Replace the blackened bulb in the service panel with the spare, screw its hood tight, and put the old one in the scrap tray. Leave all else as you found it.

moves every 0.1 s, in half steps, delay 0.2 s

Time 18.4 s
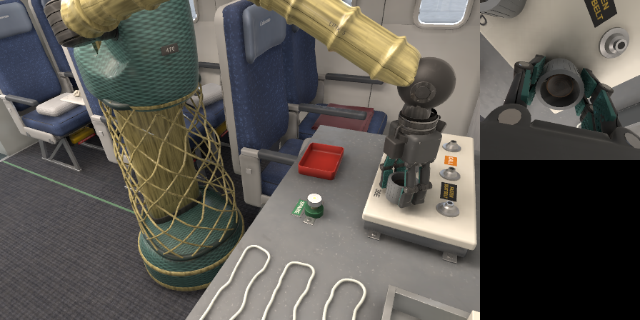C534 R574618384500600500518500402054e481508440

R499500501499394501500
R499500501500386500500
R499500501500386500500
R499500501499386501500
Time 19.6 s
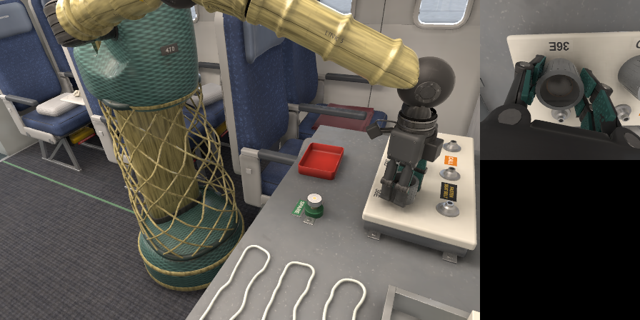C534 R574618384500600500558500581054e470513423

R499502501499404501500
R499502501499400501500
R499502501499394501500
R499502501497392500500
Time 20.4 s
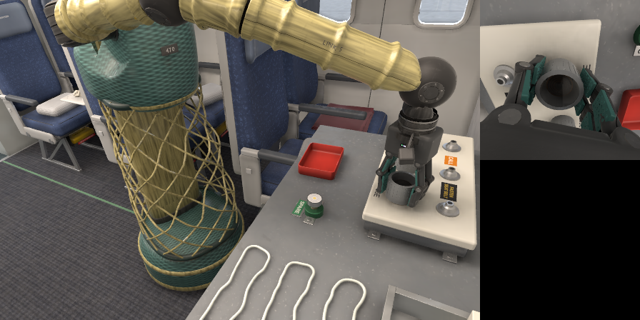C534 R575617384500600501421499561054e466519417

R499502501497394500500e489514486
R499502501499394499500
R497502503500394500500
R497502503500424500500
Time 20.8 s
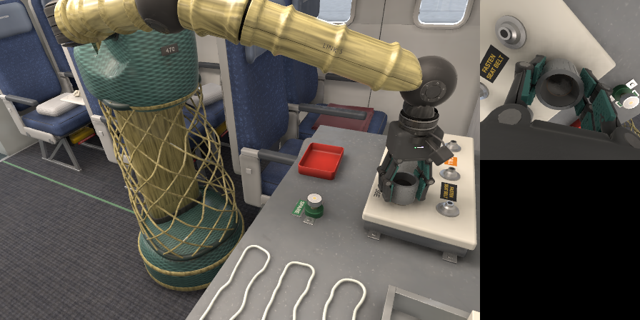C534 R575617384500600500401499486054e465522415

R497502503501466499500
hold
hold
R500500500500500500500
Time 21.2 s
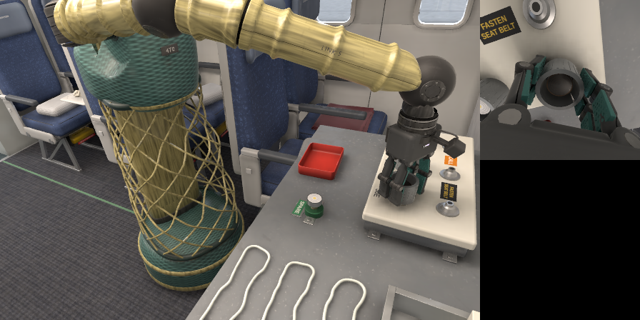C534 R575617384500600499412500453054e464523414

hold
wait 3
R497500500500504500514
R496502501500514500500
R496502501501550499500
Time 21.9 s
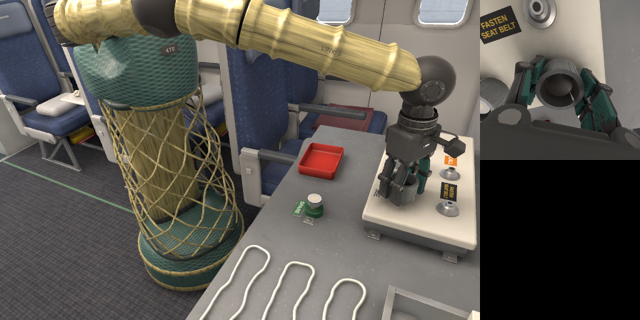C534 R575617384500600499412500453054e464523414

R500500500501586499500
R501498501500604500500
R501500501500606500500e508488512
R500498500500606500500
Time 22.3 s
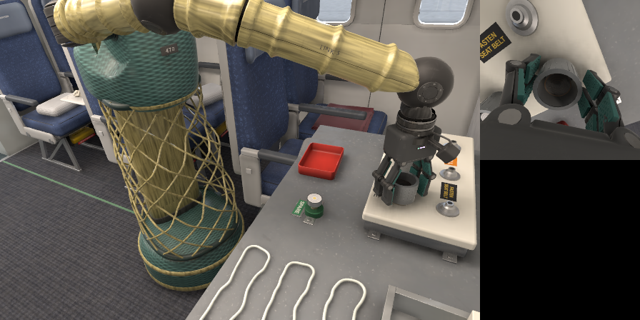C534 R574617384500600500400500496068e465520416

R500498500501606499500
R501498501501608499500
R501500501500608500500e511490514
R500500500500606500500
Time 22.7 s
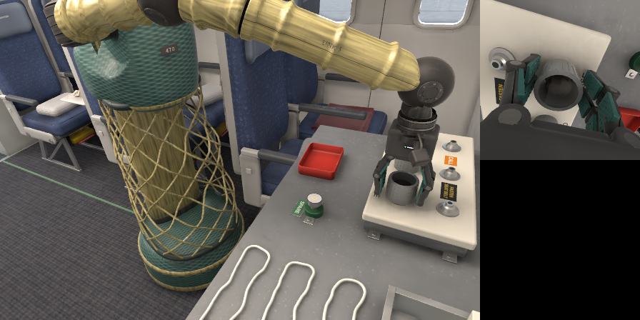C534 R574617384500600500427500568068e467517418

R500498500501606499500
R500498500501608499500
R499498501500610500500
R500500503500612500500e512486519
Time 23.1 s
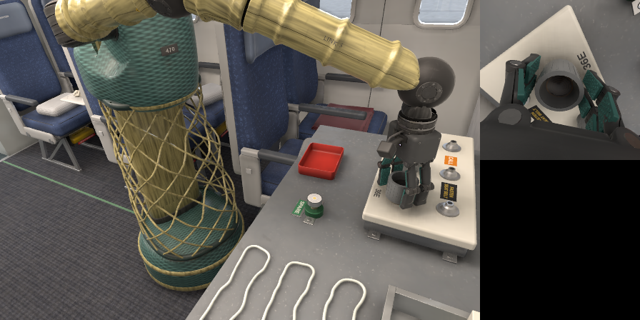C534 R574617384501600500498500600068e470514422

R501498501500612500500
R500500500501612499500
R500500500501612499500
R500500500500612500500
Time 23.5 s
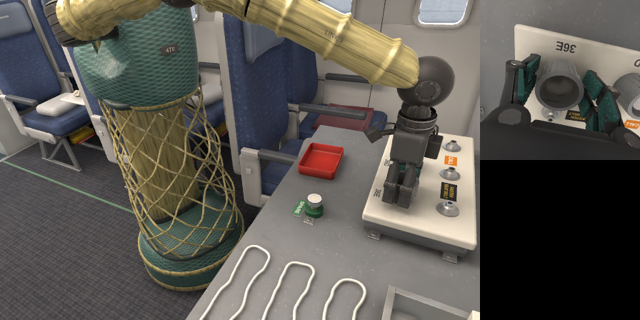C534 R574617384500600500572500569068e473511426

R501498501500612500500e512492521
R501498501501612499500
R500498500501612499500
R499498501500612500500
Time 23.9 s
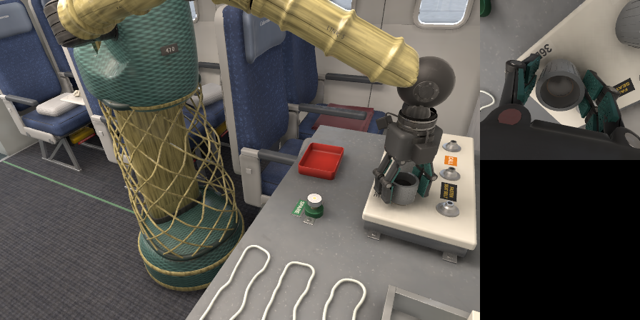C534 R574617384500600500600500492068e476509431

R500500503500612500500
R501500501500584500475
R500498497500538500500
R499498499500482500500
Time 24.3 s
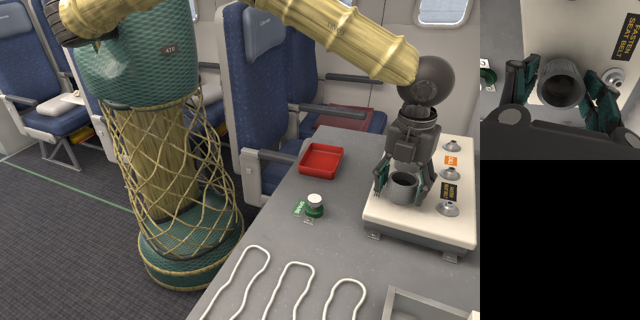C534 R574618384500600500563500422068e479508437

R499500501500428500500
R499500501500396500500
R499500501499388501500e481506468
R499500501499386501500
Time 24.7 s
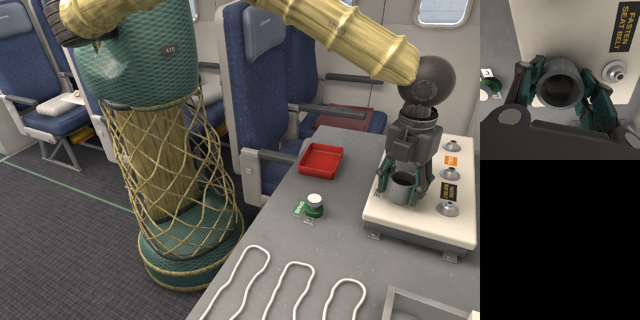C534 R574617384500600500580500440054e478509434

R499500501499388501500
R499500501499388501500
R499500501499388501500
R499500501499388501500
